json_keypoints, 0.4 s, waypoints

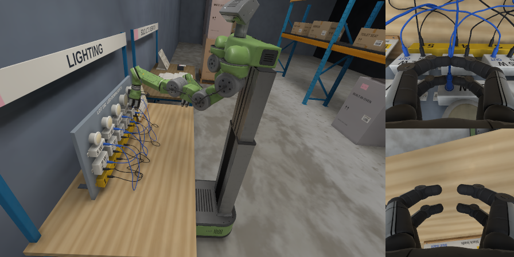R 272 -485 918, 0 0 -100, 18 98 0, 22, tips 18 -19 131, 18 19 131, -18 19 131, -18 -20 131. L 626 -122 1038, 14 0 -99, 2 100 0, 0, tips 19 7 130, 18 -5 130, -18 -11 129, -18 11 129. Base. Camera 289 1011 1636, -6 -84 -54, -100 1 10
{"right": {"points": [271.7, -485.4, 1038.0, 268.2, -505.9, 918.0, 275.7, -464.2, 918.1], "thumb": [18.4, -19.2, 130.8], "index": [18.4, 19.2, 130.7], "middle": [-18.4, 18.9, 130.9], "ring": [-18.4, -19.6, 130.7]}, "left": {"points": [608.3, -121.9, 1156.9, 625.7, -112.2, 1038.1, 625.3, -132.2, 1038.1], "thumb": [18.6, 6.8, 129.8], "index": [18.4, -5.5, 130.2], "middle": [-18.4, -11.2, 129.3], "ring": [-18.4, 11.0, 129.5]}, "base": [0.0, 0.0, 0.000]}

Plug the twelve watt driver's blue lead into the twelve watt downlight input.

{"right": {"points": [271.8, -485.4, 1037.9, 268.3, -505.9, 917.9, 275.9, -464.2, 918.0], "thumb": [18.4, -19.5, 130.6], "index": [18.4, 19.4, 130.7], "middle": [-18.4, 19.5, 130.8], "ring": [-18.4, -19.5, 130.9]}, "left": {"points": [607.0, -121.9, 1155.8, 625.9, -101.0, 1037.3, 625.2, -143.2, 1037.2], "thumb": [18.7, 20.2, 130.5], "index": [18.4, -20.7, 130.0], "middle": [-18.4, -19.7, 130.3], "ring": [-18.4, 19.9, 130.4]}, "base": [-0.2, 0.0, 0.000]}
